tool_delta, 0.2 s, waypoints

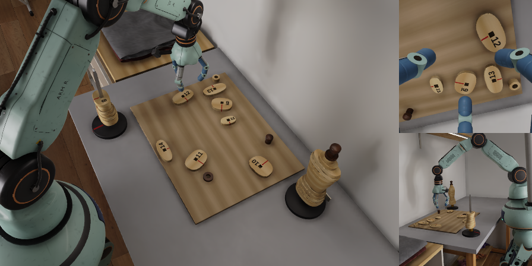R -23 799 828, 0 100 0, 35 0 94, 72, tips 0 -45 147, 38 22 146, -39 22 147. Base. Camera 961, 2 80 60, 100 -2 0

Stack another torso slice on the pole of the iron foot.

R480514519499500481501t500500500i500500500m500500500
